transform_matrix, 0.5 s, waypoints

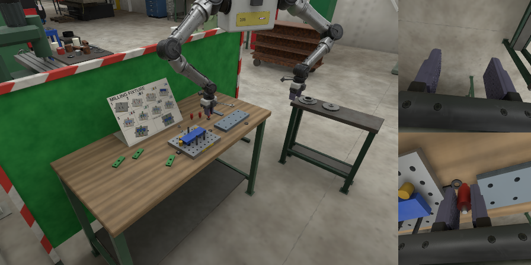R 186 -294 989, 0 1 -100, -42 91 1, 19. L 249 281 1040, 0 0 -100, -44 90 0, 62. Base. Camera 1416 -746 1739, -79 25 -57, 30 95 -1
right matrix: -0.907 -0.421 -0.002 0.186 -0.421 0.907 0.010 -0.294 -0.002 0.010 -1.000 0.989; gripper: 0.019
left matrix: -0.900 -0.436 -0.002 0.249 -0.436 0.900 -0.002 0.281 0.003 -0.001 -1.000 1.040; gripper: 0.062
base: 0.000 0.000 0.000

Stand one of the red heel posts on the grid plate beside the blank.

right matrix: -0.862 -0.506 0.004 0.250 -0.506 0.862 0.003 -0.468 -0.005 0.000 -1.000 0.997; gripper: 0.000
left matrix: -0.900 -0.436 -0.003 0.249 -0.436 0.900 -0.002 0.281 0.004 0.000 -1.000 1.040
